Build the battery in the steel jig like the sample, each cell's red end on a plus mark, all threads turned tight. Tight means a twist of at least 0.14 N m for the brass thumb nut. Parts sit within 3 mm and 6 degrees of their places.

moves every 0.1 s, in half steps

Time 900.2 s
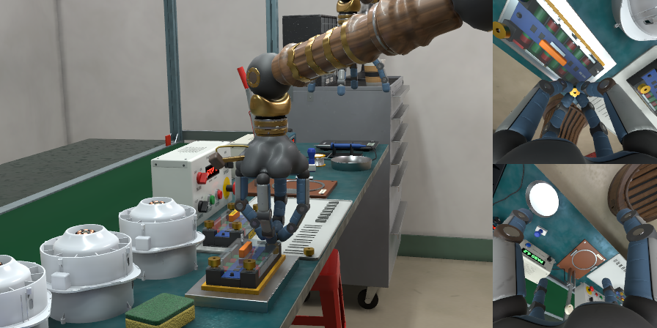C512 R573548744500600500468500405196t500390679i609500679m500609679r391500679e668489785 L508598545500600500405500530015t500518678i517499679m499484679r483500679e580496476

L502496501502558501500
L502496501502522501500
hold
hold
L503496499499496502500t500495498i490501495m501507496r508499496
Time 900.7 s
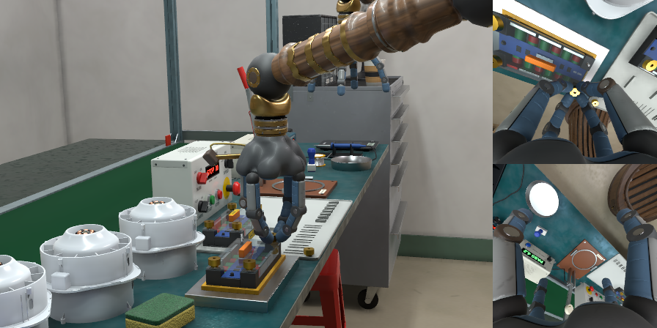C512 R572548744500600500468500405196t500390679i609500679m500609679r391500679e668489785 L508598545500600501421500562015t500518678i517499679m499483679r483500679e580495476

L503496499499486502500t500499499i498500499m500501499r501500499
L503496499500454500500t500501500i501500500m500499500r499500500
L502498501500422500500t500501500i501500500m500499500r499500500e494508506
L502498501500410500500t500502500i502499500m500498500r498500500
L503498499500408500500t500503500i502499500m500498500r498500500
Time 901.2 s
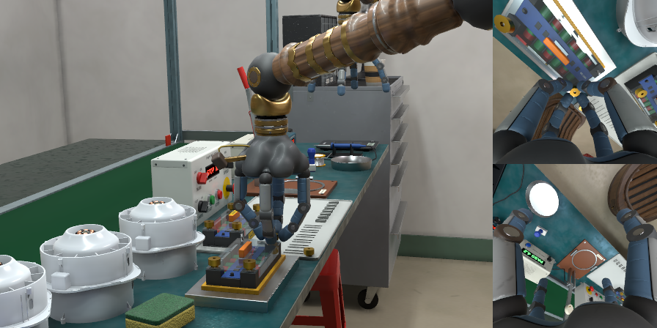C512 R573548744500600500468500405196t500390679i609500679m500609679r391500679e668489785 L508598545500600500403500523018t500519679i519500680m500481679r481499679e581497476

L503498499500406500500t500506499i507500499m500494499r494501499e497516505
L502498501500406500500t500505500i505501499r493501499
L502498501500406500500t500502500m500496500r496501500e497514505
L503500499500406500500
L500498500500408500500
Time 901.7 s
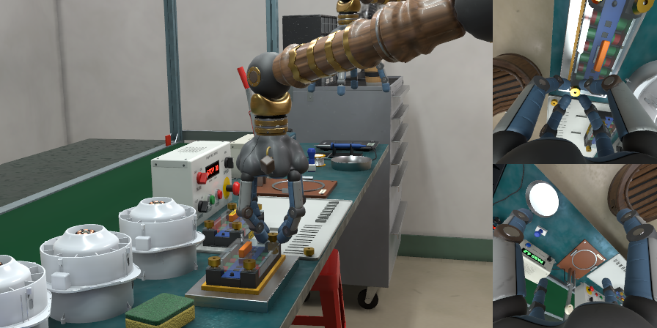C512 R573548744500600500468500405196t500390679i609500679m500609679r391500679e668489785 L508598545500600500428500430030t500525678i525500679m500476679r475500679e582501475

L502498501500408500500e497516505
L503498499500406500500
L502498501500406500500
L502498501500408500500e500518504
L503498499500408500500
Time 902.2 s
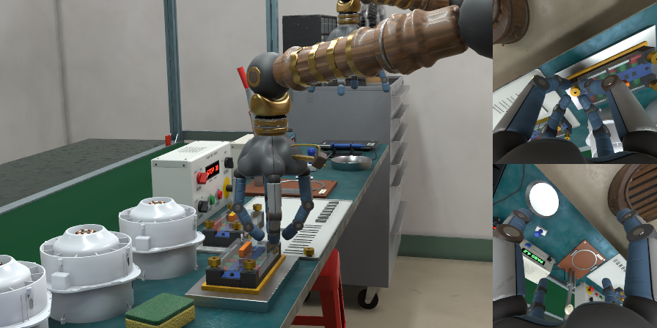C512 R573548744500600500468500405196t500390679i609500679m500609679r391500679e668489785 L508598545500600500502500400030t500525678i525500679m500475679r475500679e583506475

L503498499500406500500e500518504
L502500501500406500500
L500498500500406500500
L503498499500406500500e501522506
L503498499500408500500
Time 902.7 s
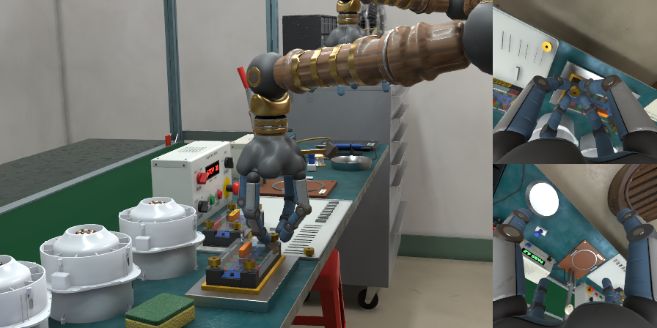C512 R573548744500600500468500405196t500390679i609500679m500609679r391500679e668489785 L508598545500600500580500440030t500525678i525500679m500475679r475500679e585512476

L502498501500408500500e501522506
L503500499500406500500
L500498500500406500500e499526509
L502498501500408500500
L502500501500408500500e501528510
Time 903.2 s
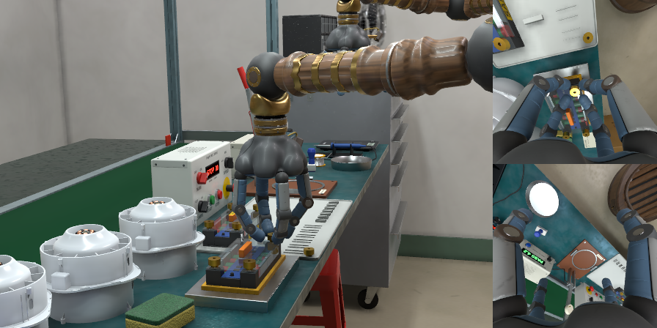C512 R573548744500600500468500405196t500390679i609500679m500609679r391500679e668489785 L508598545500600500594500535030t500525678i525500679m500475679r475500679e587519476

L503498499500406500500
L503498499500406500500e502530511
L503498499500408500500
L502498501499408502500e501530513
L502500501499406502500
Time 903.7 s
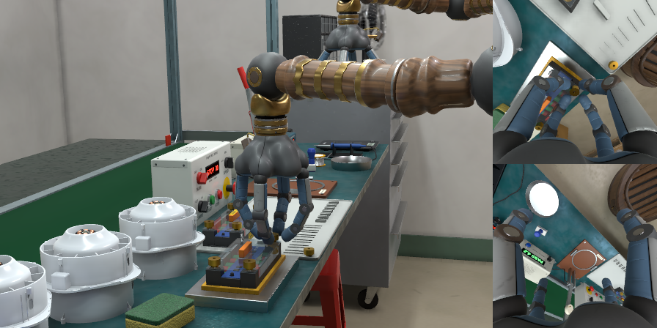C512 R573548744500600500468500405196t500390679i609500679m500609679r391500679e668489785 L508598545500600500530500595030t500525678i525500679m500475679r475500679e589528478

L503498499500404500500e502534515
L503498499500402500500
L503498499498402499500e502534520
L502500501500416500500
L502500501499454502500
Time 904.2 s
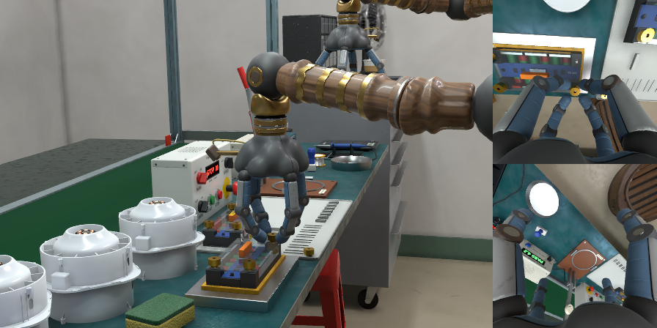C512 R573548744500600500468500405196t500390679i609500679m500609679r391500679e668489785 L508598545500600501443500582030t500525678i525500679m500475679r475500679e591538482

hold
L502496501500500500500
L502498501500500500500
hold
hold
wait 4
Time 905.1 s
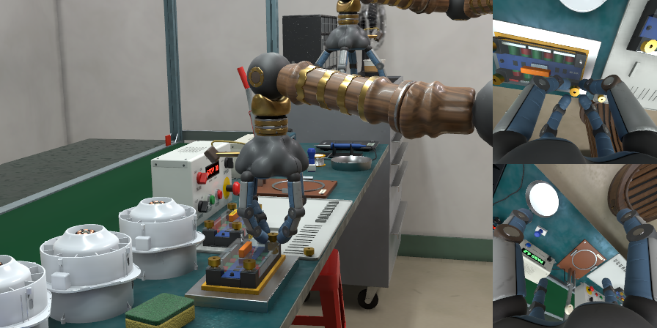C512 R573548744500600500468500405196t500390679i609500679m500609679r391500679e668489785 L508598545500600500438500579030t500525678i525500679m500475679r475500679e591539483

L501500498500502500500t500497500i496500500m500504500r504500500
Lt500496500i495500500m500505500r505500500
L502498501500504500500i495500500m500505500r505500500
L502498501500510500500t500496501i495500500m500505500r505500500
L503498499500520500500t500496501i495500500m500505500r505500500e493486496
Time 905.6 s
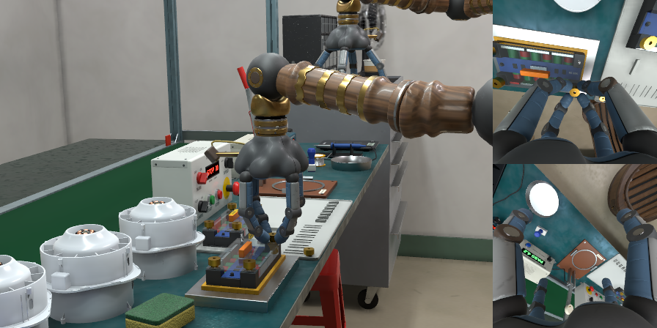C512 R573548744500600500468500405196t500390679i609500679m500609679r391500679e668489785 L508598545500600500444500583019t500520679i520500679m500481679r481500679e591538483

L503498499500534500500t500495500i494500500m500506500r505500500
L503498499500562500500t500499499i498500499m500502499r502500499
L502498501500586500500t500495497i493500496m501506496r506499496e488466490
L502500501500596500500t500492495i488501493m501511493r511499493
L501498498502598501500t500490495i485502492m501514492r514499493e488462490
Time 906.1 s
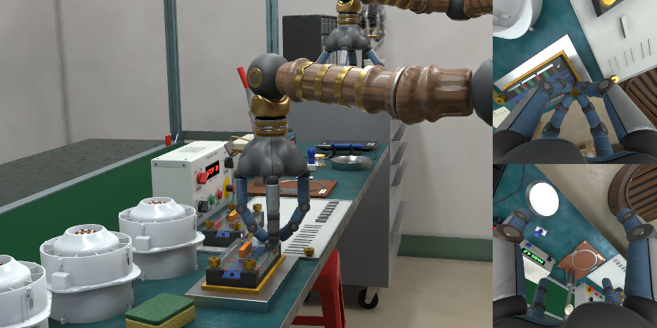C512 R572548744500600500468500405196t500390679i609500679m500609679r391500679e668489785 L508598545500600500512500599015t500517678i518499679m499483679r483501678e589531480

L503496499503596499500r513499493
L503496499500594500500e487466494
L500496500500594500500
L502498501500594500500m502513493e488468497
L502496501500592500500
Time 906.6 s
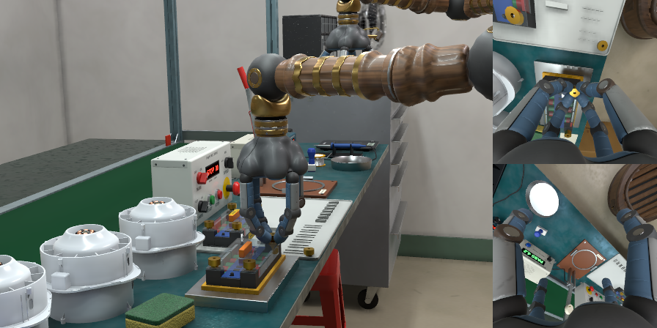C512 R573548744500600500468500405196t500390679i609500679m500609679r391500679e668489785 L508598545500600500586500550014t500517679i517499679m499483679r483501679e587521477

L503496499500592500500
L503498499500594500500e489472498
L502496501500594500500
L502496501500592500500
L502496501500592500500i486503492r512498493e490476501
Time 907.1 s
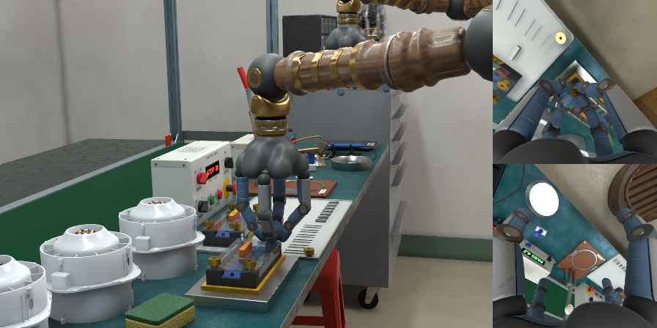C512 R573548744500600500468500405196t500390679i609500679m500609679r391500679e668489785 L508598545500600500593500463014t500517679i517499679m499483679r484501678e585514476

L503496499500594500500
L503496499500594500500e489476502
L503496499500592500500
L503496499500592500500e488476504
L503496499500594500500
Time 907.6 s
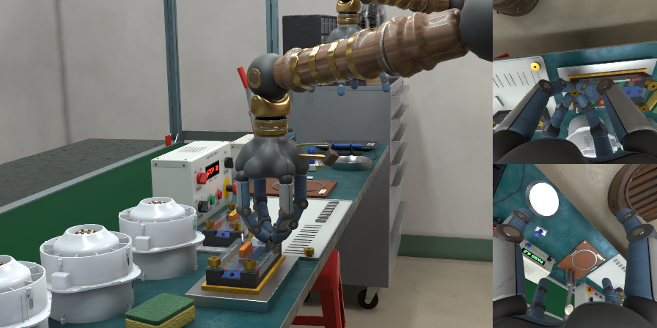C512 R573548744500600500468500405196t500390679i609500679m500609679r391500679e668489785 L508598545500600500528500404014t500517679i517499679m499483679r483500678e584507475

L503496499500594500500
L502496501500580500500m503513492e490484505
L502496501500544500500
L503496499500514500500
hold
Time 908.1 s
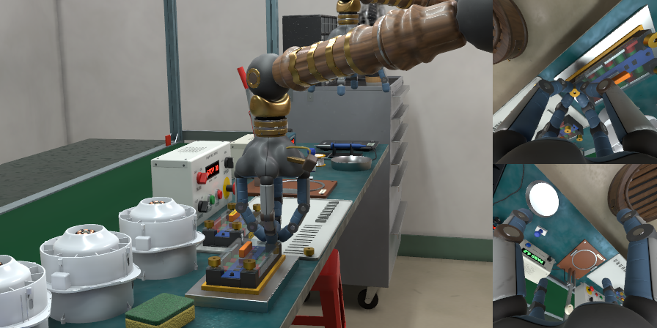C512 R572548744500600500468500405196t500390679i609500679m500609679r391500679e668489785 L508598545500600500481500402014t500517679i517499679m499483678r483500678e583504475

hold
L503496499500540500500
L503496499500576500500e492488505
L502496501499556502500i487505492m505513493r513496493
L502496501499520502500
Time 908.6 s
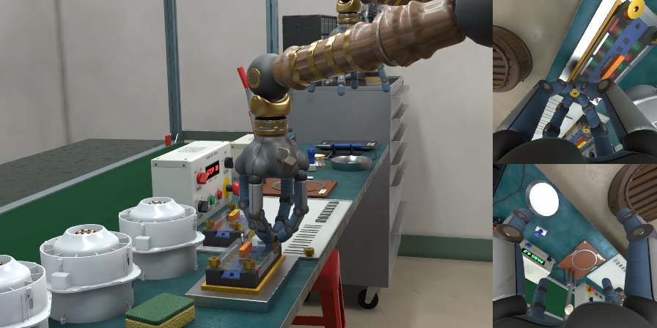C512 R573548744500600500468500405196t500390679i609500679m500609679r391500679e668489785 L508598545500600500446500416014t500517679i517499679m499483678r483501678e582502476

L502496501500504500500
hold
L503496499500504500500
L503496499500536500500
L503496499500572500500e493484503
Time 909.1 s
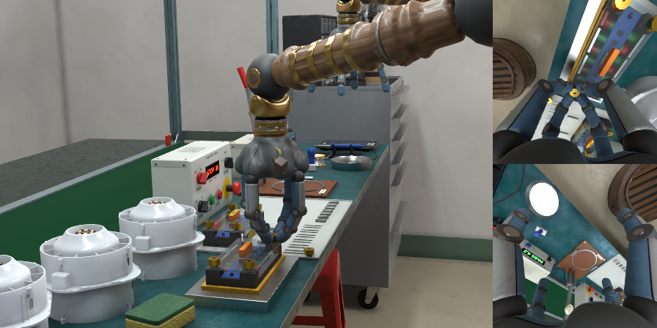C512 R572548744500600500468500405196t500390679i609500679m500609679r391500679e668489785 L508598545500600500436500423014t500517679i517499678m499483678r483501678e582502476

L503496499500558500500i487506492
L502496501500524500500
hold
Li487507493m506513493r512495493
hold
hold
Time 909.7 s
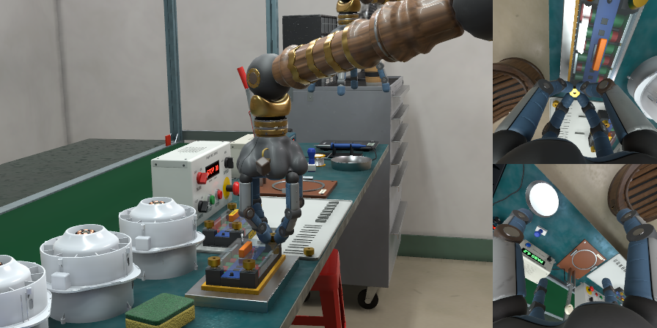C512 R573548744500600500468500405196t500390679i609500679m500609679r391500679e668489785 L508598545500600500419500442014t500517679i517499678m499483678r483501678e581500476

hold
L503494499
hold
hold
L502496501500542500500
L502496501500578500500
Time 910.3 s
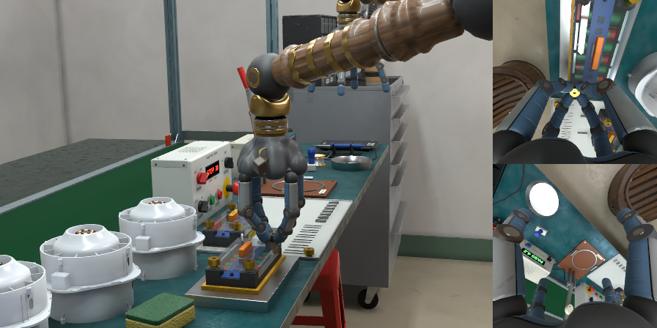C512 R573548744500600500468500405196t500390679i609500679m500609679r391500679e668489785 L508598545500600500412500453014t500517679i518500678m499483678r484501678e581499476

L503496499500558500500e491492506
hold
Lm507513494r512494494
hold
L502496501502506501500
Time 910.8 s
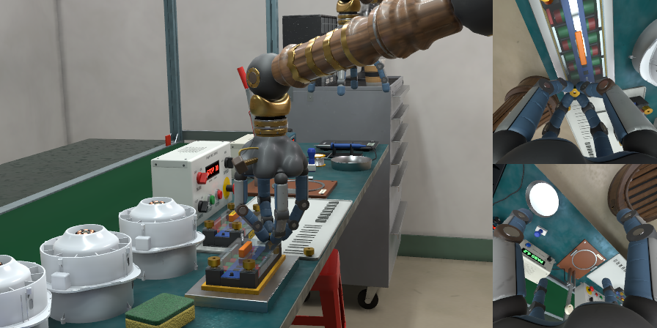C512 R572548744500600500468500405196t500390679i609500679m500609679r391500679e668489785 L508598545500600500403500476014t500517679i517500678m499483679r483501679e581498476

L502496501502538501500
L503496499500572500500e491488506
L502496501500560500500
L502496501m507513492r513493493
hold
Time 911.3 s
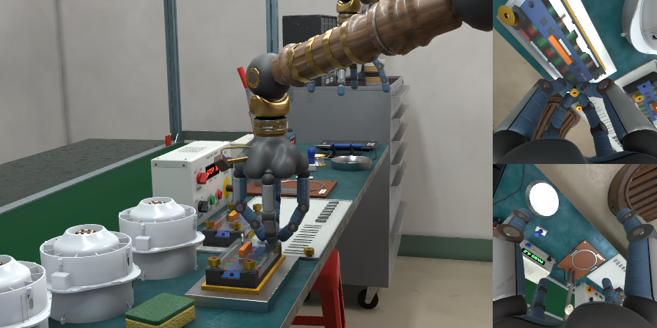C512 R573548744500600500468500405196t500390679i609500679m500609679r391500679e668489785 L508598545500600500401500514015t500517679i518500679m498482680r483502679e581497476

L503496499499502502500
Li486500493m509514492r511492493
L504496498500502500500
L504496498500532500500i486497493
L504496498500570500500
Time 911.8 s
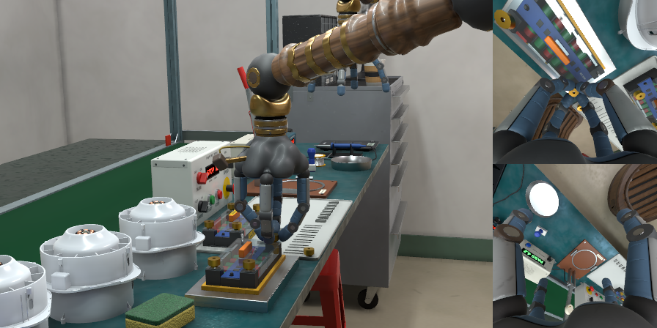C512 R573548744500600500468500405196t500390679i609500679m500609679r391500679e668489785 L508598545500600500403500525015t500516678i518504679m499482679r484499678e581496476

L502496497500562500500i486497493r510496495e491488506
L503498499500528500500i486498492m504515491r511500494
hold
Lm502514492
hold
hold
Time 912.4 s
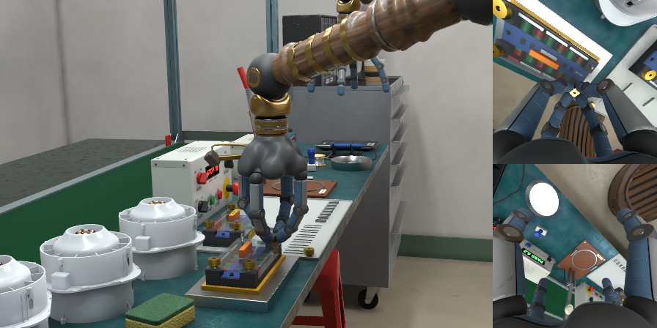C512 R572548744500600500468500405196t500390679i609500679m500609679r391500679e668489785 L508598545500600500414500551014t500516678i517501679m502483679r483499678e580495476

L502496501500496500500t500495497i491499496m501509496r508499496
L502496501500488500500t500499499i498500499m500502499r502500499
L503496499500458500500t500501500i501500500m500499500r499500500
L503498499500424500500t500501500i501500500r499500500
L503498499500410500500t500502500i502499500m500498500r498501500e498512503
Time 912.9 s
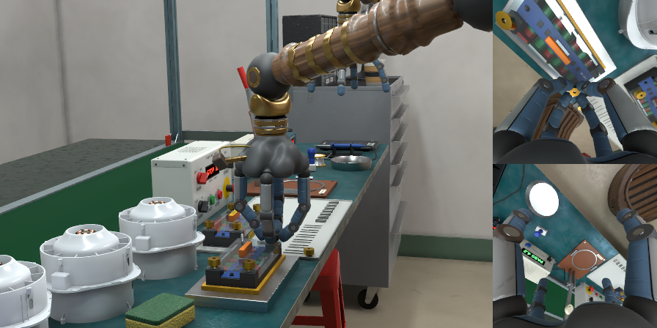C512 R573548744500600500468500405196t500390679i609500679m500609679r391500679e668489785 L508598545500600500401500511018t500519679i519502680m503481679r481498679e581497476

L502498501500408500500t500502499i502499499m500498499r498501499
L502498501500408500500t500505499i505499499m499494499r494501499
L502498501500410500500t500505500m498495500r495501500e498514503
L501498498498410499500
L503498499498408499500m498499501r498501501
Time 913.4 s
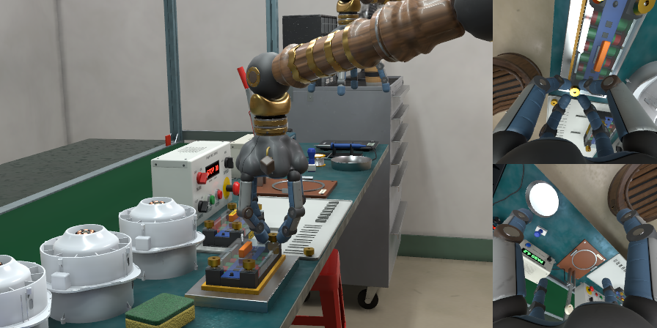C512 R573548744500600500468500405196t500390679i609500679m500609679r391500679e668489785 L508598545500600500429500430029t500524679i524501679m501476679r476499678e582500476

L502498501500408500500i501499500e497516505
L502498501500408500500m499500500
L502498501500408500500
L502498501500410500500e501516503
L503498499500412500500
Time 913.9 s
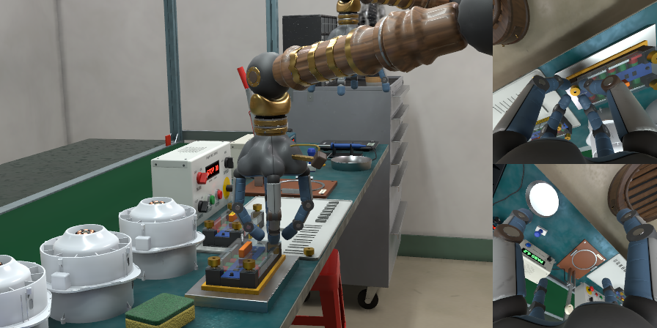C512 R573548744500600500468500405196t500390679i609500679m500609679r391500679e668489785 L508597545500600500510500400029t500525679i525500679m500476679r476500679e583505475

L503498499500440500500
L502500501500478500500
hold
hold
L503498499
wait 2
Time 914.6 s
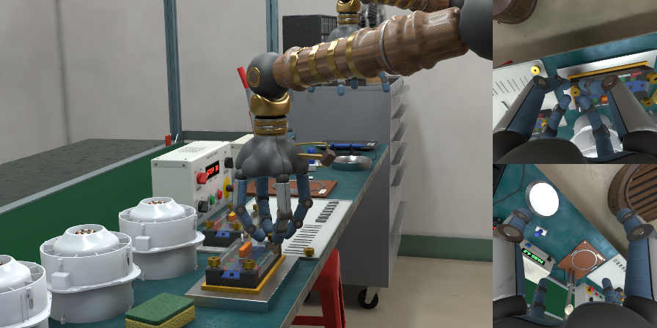C512 R573548744500600500468500405196t500390679i609500679m500609679r391500679e668489785 L508598545500600500527500404029t500525679i525500679m500476679r476500679e583507475

L503500499
hold
hold
L501498498
hold
Lt500496500i496500500m500505500r504500500
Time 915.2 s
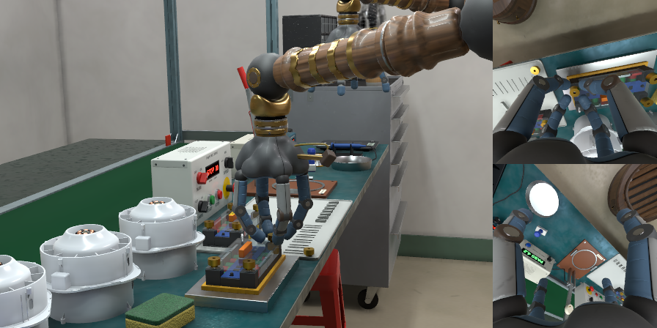C512 R573548744500600500468500405196t500390679i609500679m500609679r391500679e668489785 L508598545500600500527500404029t500525679i525500679m500476679r476500679e584507475

Lt500495500r505500500
L502498501500504500500t500495500i496500500m500505500r505500500
L502498501500506500500t500495500i495500500m500506500r505500500
L503498499499512502500t500495500i495500500m500506500r505500500
L503498499499524502500t500495500i495500500m500506500r505500500e492492505
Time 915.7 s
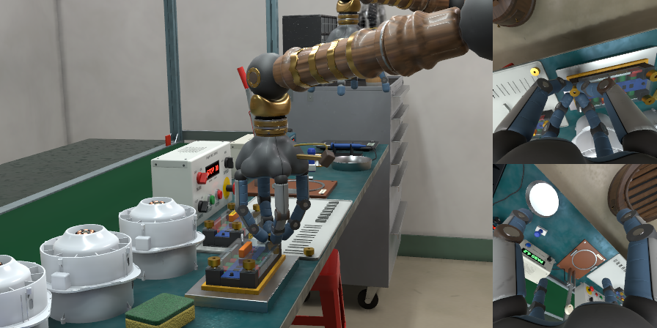C512 R573548744500600500468500405196t500390679i609500679m500609679r391500679e668489785 L508598545500600500522500402017t500518679i519500679m500482680r482500679e584506475

L503498499500538500500t500501500i498500500m500501499r501500500
L503498499500552500500t500496497i495501497m501508495r506500496
L502500501500550500500t500492495i490501494m502513492r511499493e489488507
L502498501500528500500t500489494i487502492m503517491r515498491
Li487503493m505516492r514496493
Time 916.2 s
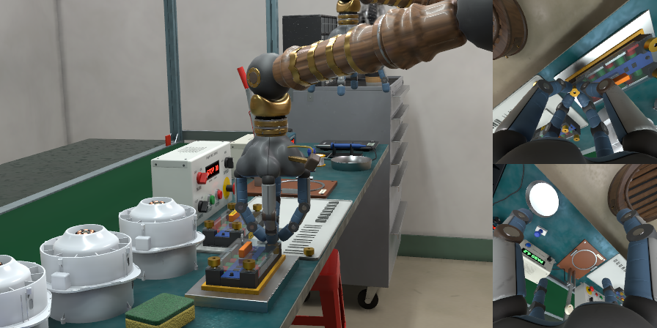C512 R572548744500600500468500405196t500390679i609500679m500609679r391500679e668489785 L508598545500600500485500401015t500518679i518498679m497483679r483503679e583503475

Li487504493
Li487505493m506515492r513495493
Lr513494493
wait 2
Li487506493m507515492r513494493
L502496501500502500500
Li487507493m508515492r514493493
hold
L503496499500504500500
L503496499500534500500
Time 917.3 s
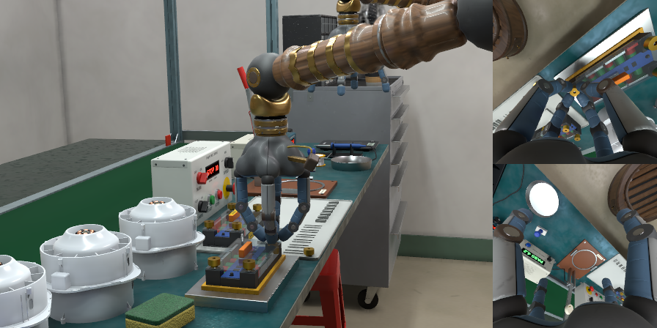C512 R572548744500600500468500405196t500390679i609500679m500609679r391500679e668489785 L508598545500600500484500401015t500518679i518499679m498483680r483502679e583503475

L504496500500570500500m508515491r513492492
L504496500500562500500
L503498499500528500500r512498493
hold
hold
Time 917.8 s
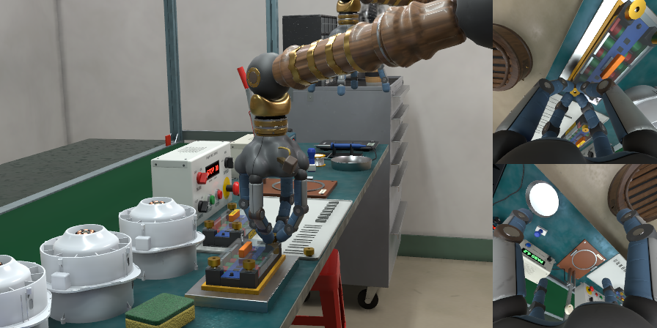C512 R573548744500600500468500405196t500390679i609500679m500609679r391500679e668489785 L508598545500600500448501414014t500517679i517501679m501484679r483498679e582502475

Li488502493m504514493r513498493
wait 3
L501498498499542502500e492488505
L501498498499578502500
L503498499500558500500
hold
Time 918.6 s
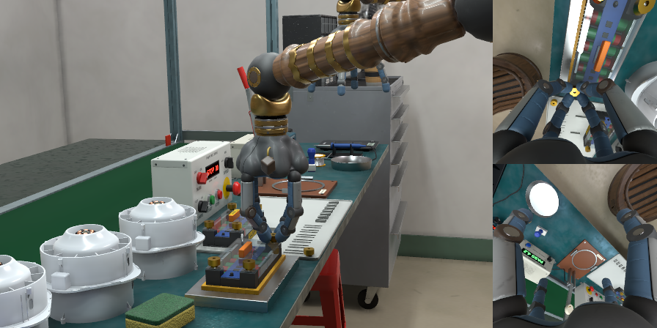C512 R573548744500600500468500405196t500390679i609500679m500609679r391500679e668489785 L508598545500600500421500438015t500518679i517497678m498483680r483502679e582500476

L503498499500504500500i488508493m508515492
hold
Lt500492496i490504495m504512494r510496495
Lt500497499i496503498m503505498r504498498
Lt500501500i501500500m500499500r499500500
Lm501499500
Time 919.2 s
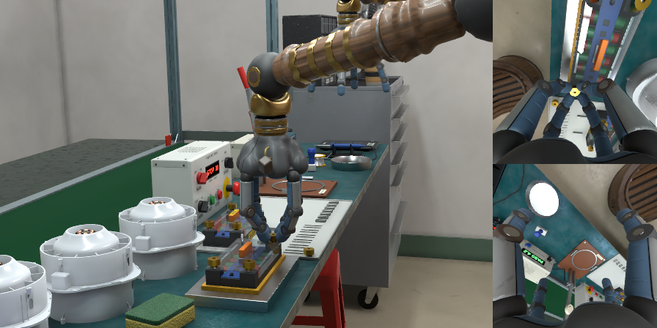C512 R573548744500600500468500405196t500390679i609500679m500609679r391500679e668489785 L508598545500600500420500439016t500519680i518497679m497483680r482502679e582500476

Lt500502500i502500500m501498500r499499500
Li502500500m501498500r498499500
Lt500505499i505501500m501494499r495499499
Lt500506499i506502500m502491499r492498499
Li505502500m502494499r494498499
Lt500502500i503502500m502497500r497499500
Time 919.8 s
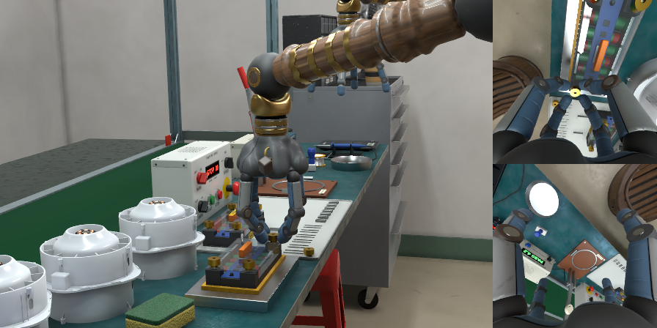C512 R573548744500600500468500405196t500390679i609500679m500609679r391500679e668489785 L508598545500600500420500440030t500525679i524498678m498475679r476501678e582500475

L502496501m501500500
L502484501
L503470502e493480503
L515464510500490500500
L529464521500478500500
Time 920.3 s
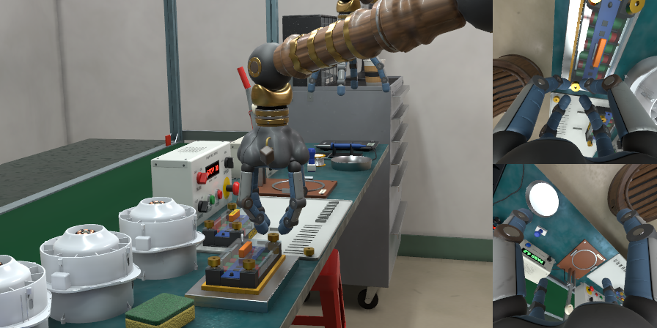C512 R572548744500600500468500405196t500390679i609500679m500609679r391500679e668489785 L508594545500600500421500439032t500526679i526500678m500474679r474500678e582497475

L539476532500470500500
L543490537500464500500
L543502537500462500500
L544510535500464500500e492512509
L539524532501464498500e491520511
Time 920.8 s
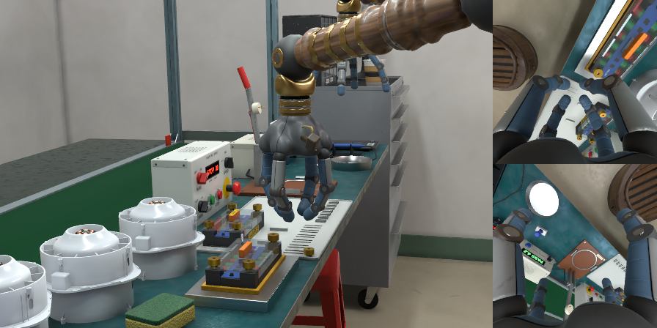C512 R573548744500600500468500405196t500390679i609500679m500609679r391500679e668489785 L519590554499600500444499417032t500526679i526500678m500474679r474500678e583498474

L532536525501464498500
L521544516501470498500
L509542508500476500500
L503528502
L503510499500496500500
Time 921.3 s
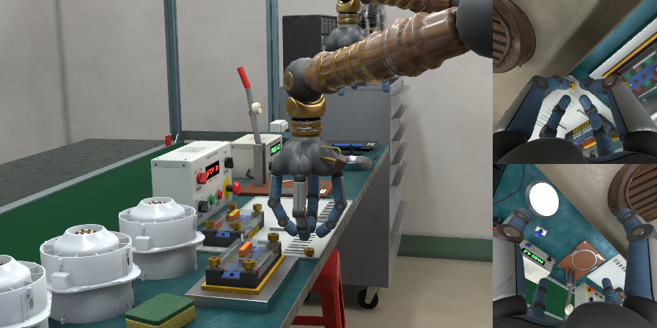C512 R573548744500600500468500405196t500390679i609500679m500609679r391500679e668489785 L525601559500600500470500405032t500526679i526500678m500474679r474500678e582506476

L503500499
hold
hold
Lt500511500i493500500m500507500r507500500
Lt500511498m500514494
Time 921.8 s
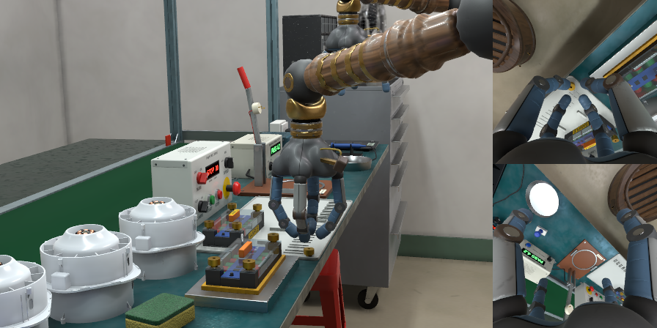C512 R573548744500600500468500405196t500390679i609500679m500609679r391500679e668489785 L525602559500600500471500404034t500528679i525500679m500475679r475500679e583506476

Lt500512499i493500500m500515492r507500500
Lt500516501i493500500m500515492r507500500
Lt500518501i493500499m500514490r507500499
Lt500519501i493500499m500514490r507500499
Li493500499m500513490r507500499
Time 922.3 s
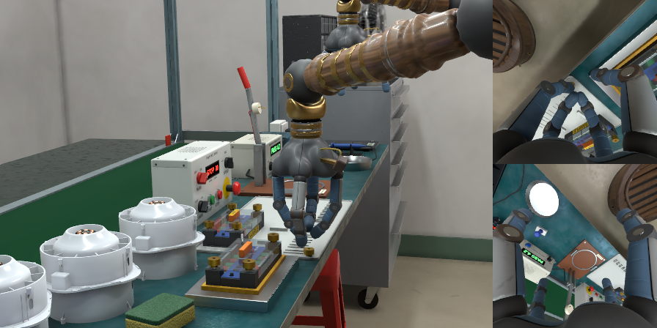C512 R573548744500600500468500405196t500390679i609500679m500609679r391500679e668489785 L525602559500600500471500404037t500557679i513500679m500500664r486500679e583506476

Lm500513489
Li497500500m500512488r503500500
Lm500511488
Lm500511488
Lm500510487
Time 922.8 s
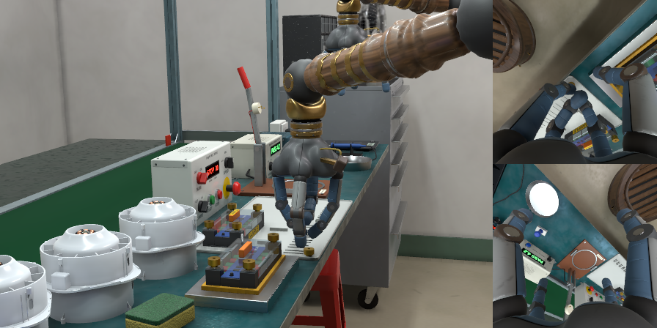C512 R573548744500600500468500405196t500390679i609500679m500609679r391500679e668489785 L525602559500600500471500404023t500560679i510500679m500518647r490500679e583506476

Lm500509487
Lm500508488
Lm500505490
Lm500503492
Lm500501494
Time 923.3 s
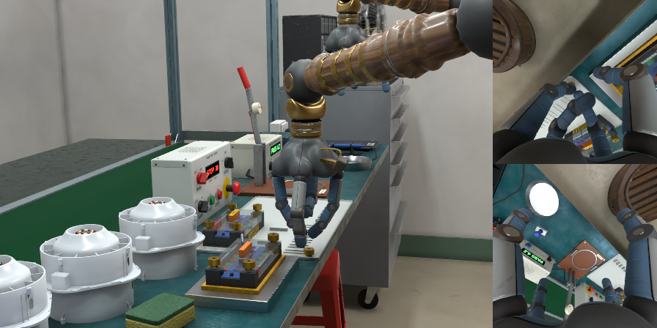C512 R573548744500600500468500405196t500390679i609500679m500609679r391500679e668489785 L525602559500600500471500404013t500560679i510500679m500527631r490500679e583506476

Lm500500494
Lm500500494
Lm500500494
Lm500500494
Lm500500494
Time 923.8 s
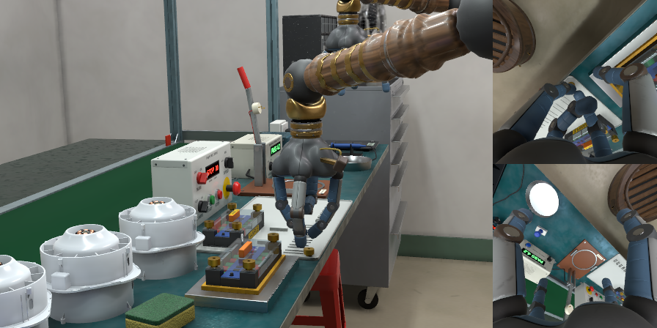C512 R573548744500600500468500405196t500390679i609500679m500609679r391500679e668489785 L525602559500600500471500404013t500560679i510500679m500527621r490500679e583506476

Lt500492500m500499494
Lt500493505m500499495
Lt500489503m500499495
Lt500487502
Lt500482498
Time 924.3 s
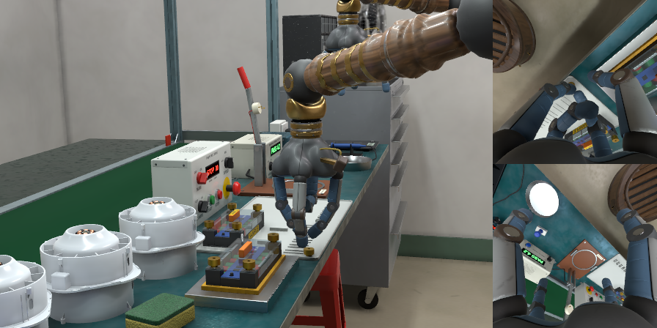C512 R573548744500600500468500405196t500390679i609500679m500609679r391500679e668489785 L525602559500600500471500404002t500548682i510500679m500526614r490500679e583506476

Lt500481497
Lt500481496
Lt500481495
Lt500481494
Lt500482493
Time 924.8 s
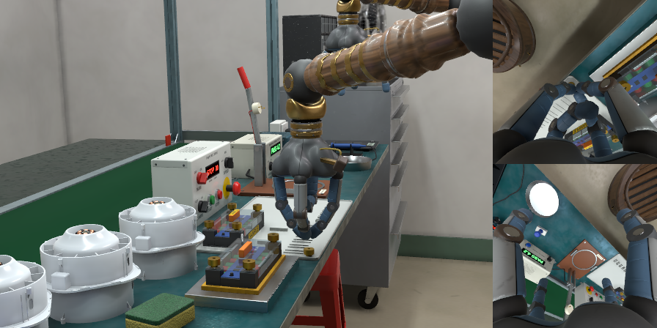C512 R573548744500600500468500405196t500390679i609500679m500609679r391500679e668489785 L525602559500600500471500404000t500515675i510499679m500526614r490500679e583506476

Lt500482491
Lt500480489
Lt500477485
Lt500478485
Lt500482487
